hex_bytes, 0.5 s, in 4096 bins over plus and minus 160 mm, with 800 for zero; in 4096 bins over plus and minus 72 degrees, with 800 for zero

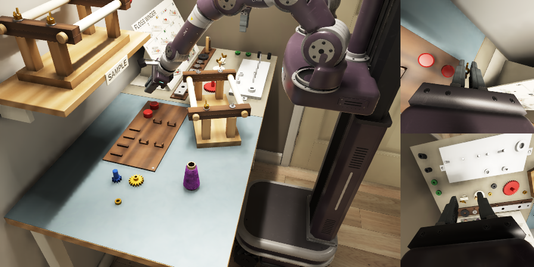R 196 501 1370, 1 100 0, -26 0 -96, 45. L -188 624 1055, -53 80 30, -5 -38 93, 15. Base. Camera 700, 1 63 78, 100 -1 0

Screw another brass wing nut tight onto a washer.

7FB80080280080080084B6FE74149991778B2F2FF1800800800
